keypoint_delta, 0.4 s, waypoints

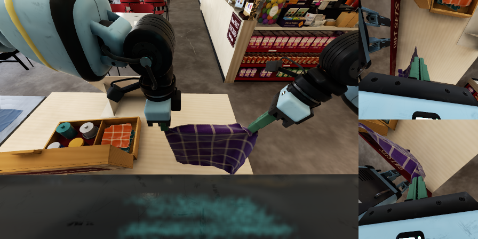R 208 296 209, -38 92 -1, 60 25 76, 2. L -41 296 214, 0 100 1, 1 -1 100, 2. Base. Head 0 52. Camera 625, 0 78 62, 100 0 0

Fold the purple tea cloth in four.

R502500500502501503496499497 L502500500499500500499500500 B500454500 E499500
